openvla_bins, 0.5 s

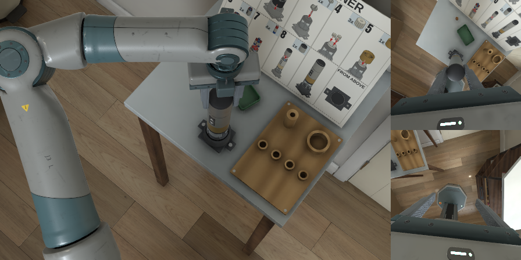R 248 332 860, 0 33 94, 50 81 -29, 128. L 52 -62 1119, 0 33 94, 100 -9 3, 51. Camera 1253, -1 -33 -94

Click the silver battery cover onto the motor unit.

128 128 128 128 128 128 255 128 126 123 129 128 128 135
